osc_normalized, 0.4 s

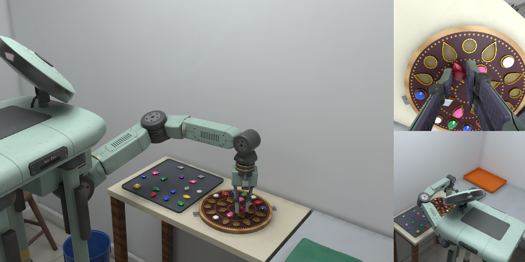R 539 -472 67, 0 1 -100, -44 90 1, 19. Base. Camera -656 -950 913, 80 44 -41, 49 -87 2

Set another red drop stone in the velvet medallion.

[-0.066, -0.129, -0.094, 0.003, 0.010, 0.039, 0.73, 0.000, 0.000, 0.000]
